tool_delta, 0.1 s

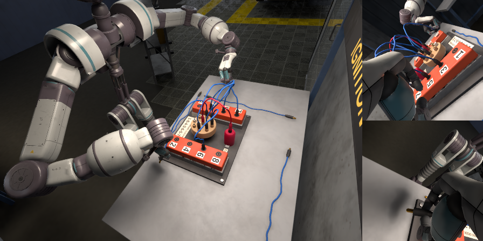R -181 731 501, 27 96 -2, -69 21 69, 0, tips 22 45 131, 27 72 134, 9 55 80. L 194 645 917, 16 91 -38, 49 26 83, 6, tips 24 -39 133, 26 -77 135, 9 -54 93. Base. Camera 807, -10 70 70, 99 14 0

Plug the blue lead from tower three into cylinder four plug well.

R475524479499485512500t507528483i506474483m500500500 L500500500500500500499t500500500i500500500m500500500
